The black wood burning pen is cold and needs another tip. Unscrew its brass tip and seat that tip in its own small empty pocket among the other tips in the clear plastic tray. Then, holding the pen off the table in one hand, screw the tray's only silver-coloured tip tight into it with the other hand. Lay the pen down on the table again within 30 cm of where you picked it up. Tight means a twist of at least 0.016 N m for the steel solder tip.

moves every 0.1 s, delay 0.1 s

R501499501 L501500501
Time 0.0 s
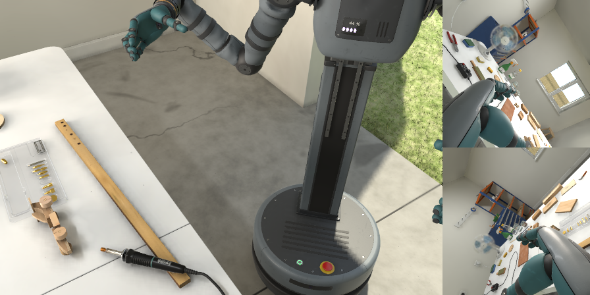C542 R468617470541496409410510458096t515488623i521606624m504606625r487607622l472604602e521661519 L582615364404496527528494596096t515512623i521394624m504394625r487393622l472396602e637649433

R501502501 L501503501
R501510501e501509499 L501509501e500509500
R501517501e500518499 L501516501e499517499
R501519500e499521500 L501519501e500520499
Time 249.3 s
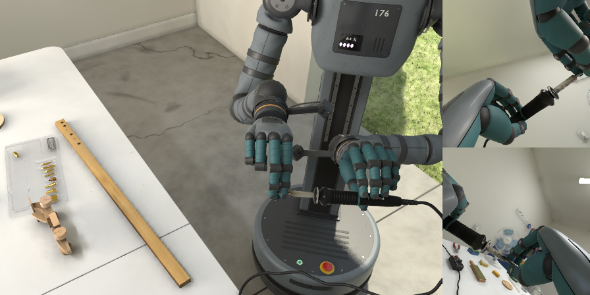C542 R524633372493557418494418443002t515537625i524554626m507554626r490540566l479539560e517668475 L558632370497509400503600508015t515470624i521439626m504439626r488441622l472443609e628657431

Rt501512496l501500497
Ri499496499r500500497
Ri499496499r500500497l501501497
hold
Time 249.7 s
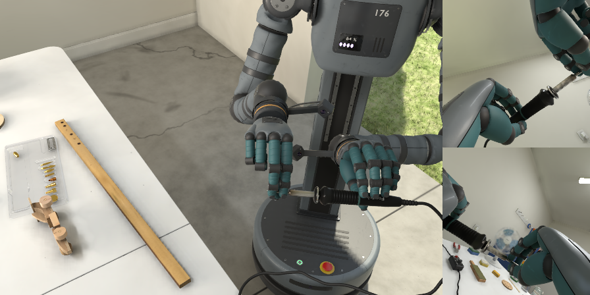C542 R524633372493557418494418443000t515540624i523554625m506553625r490540563l479539557e517668475 L558632370497508400503600508015t515469624i521439626m504439626r487441622l472443609e628657431

Rt501508497i499496498r500500497l500500498
Rr500500497l500500498
Rl500500498
Rr500501497l500501498
Rr500501499
Rt499500500i501500500m500502500r500500502l500500502 Lt500481493i500511496r501504499
Rt499496501i501502501m500504501r500499506l500499504
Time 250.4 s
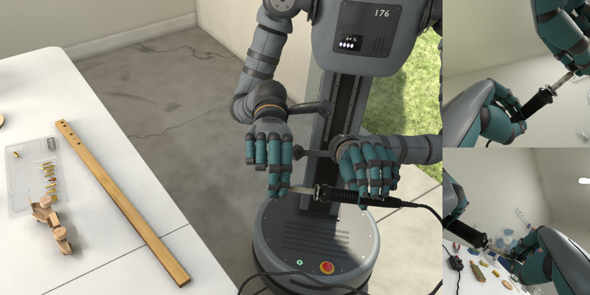C542 R524633372493557418494418443000t516543623i523553625m506551624r490541558l479541553e517668475 L558632370497508400503600508015t515469624i521439626m504439626r487442622l472443609e628657431

Rt499490501i501508501m500510501l500499503
Rt500487501i500511500m500511501
R501499501r500500502l500500502
Rt500495500i500505500r500500502
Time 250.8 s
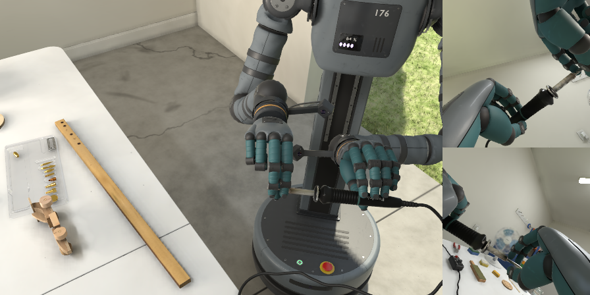C542 R524633372493557418494418443014t515532624i524561625m506561625r490540563l478540556e517668475 L558632370497509400503600508015t515470624i521439625m504439626r488442622l472443609e628657431

Rt500499500
Rl500500502
R501499502m500501500r500501501
R501498503l501499502
hold
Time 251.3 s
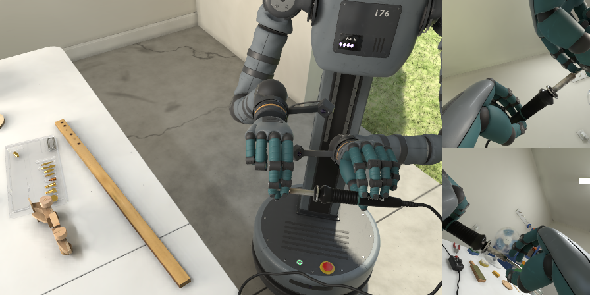C542 R525632373493557418494418443019t515530624i524564625m506564625r490540566l478540559e517668475 L558632370497509400503600508015t515470624i521439625m504439626r488442622l472443609e628657431

hold
hold
R501499501
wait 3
R502499502500501500500
R502499504500502501500
R502499505500503502500
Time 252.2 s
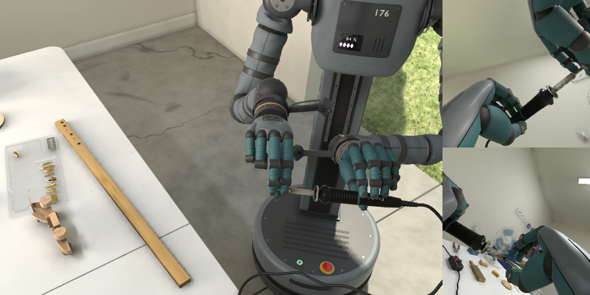C542 R525632373492557418494418443020t515530624i524564625m506564625r490540566l479539560e518668475 L558632370497508400503600508015t515470624i521439625m504439626r488442622l472443609e628657431

R502499504500503502500e502500500
Re499499499
R501499501
hold
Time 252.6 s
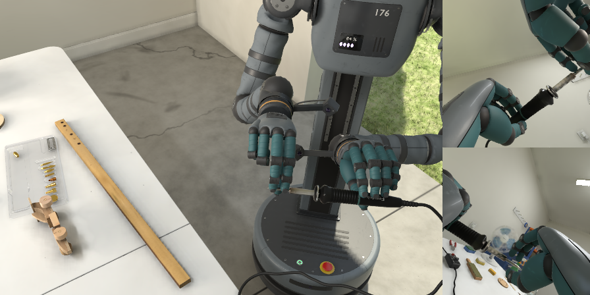C542 R525632374488557419494418443020t515530624i524564625m506564625r490540566l479539560e519669476 L558632370497508400503600508015t515470624i521439625m504439626r488442622l472443609e628657431

Rt500501500m500499500
Rt500505499i499497499m500497499r500500498l500501498 Li500510497r500505498
Rt500501500i500499500m500499500r499500500l500501500
Rt500504499i499498499m500498499r500500499l500500499
Rt500505499i500498500m500498499r500500497l500500497
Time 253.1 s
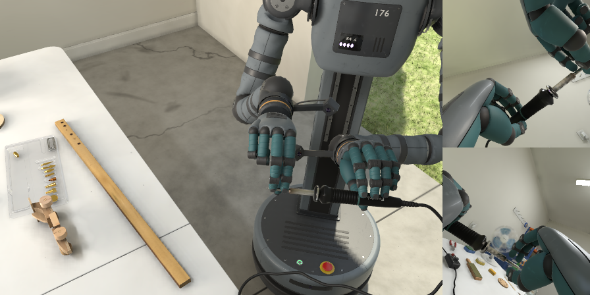C542 R525632374488557419494418443015t515532624i523563625m506562625r490540565l479540559e519669476 L558632370497509400503600508016t515470624i521439625m504439626r487442622l472443609e628657431

Rt500499500i500501500m501500500r500500501l500499500
Rt500501500i500499500m500499500r500500501
Rt500497501i500500501m500501501r500500502
Rt500501500i500499500l500500501
Rt500505499i500498499m500498499r500500498l500501498
